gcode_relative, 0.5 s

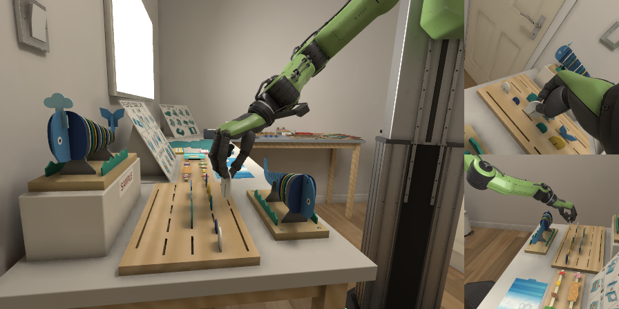R 405 -578 117, 14 -15 -98, 66 -72 21, 0, tips 16 42 123, 22 57 125, 4 56 125, -10 40 66. Base. Camera 904 -457 250, -96 -22 -18, -23 97 3

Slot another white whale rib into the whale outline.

G91 G1 X-20.2 Y49.1 Z45.3 A-2.1 B-0.8 C31.5 S0.0
